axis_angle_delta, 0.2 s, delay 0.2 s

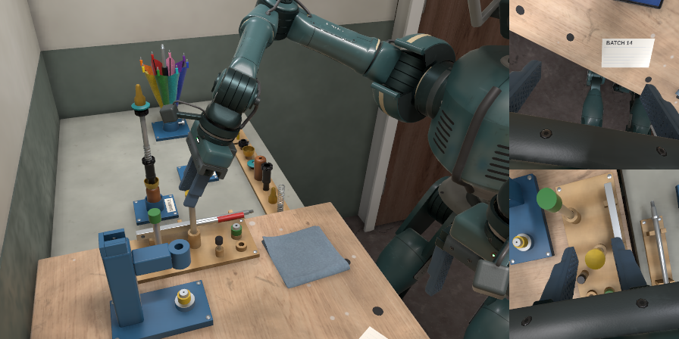R 562 -257 942, 41 -12 -90, -27 -96 1, 38. L 443 224 1030, 0 0 -100, 0 -100 0, 110. Base. Camera 824 343 1440, -46 -68 -57, -83 55 1

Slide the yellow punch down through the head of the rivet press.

right position: 0.2 -0.1 -0.4; rotation: 0.70 -0.29 0.65 0.2; gripper: 1.0
left position: 0.0 0.0 0.0
base: 0.0 0.0 0.0
